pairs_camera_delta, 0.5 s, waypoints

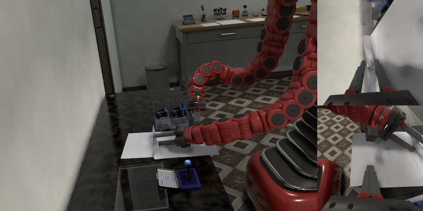R 168 114 1232, -3 95 -30, -98 3 17, 0. L -1 140 1167, -82 16 55, 41 83 37, 28. Camera 1075, -9 -92 -37

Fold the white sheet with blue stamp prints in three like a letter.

R: position x=+1 y=+3 z=+2 rotation rx=+0.4 ry=+0.8 rz=-0.1 | L: rotation rx=-0.1 ry=+0.1 rz=-0.1 grip=-28
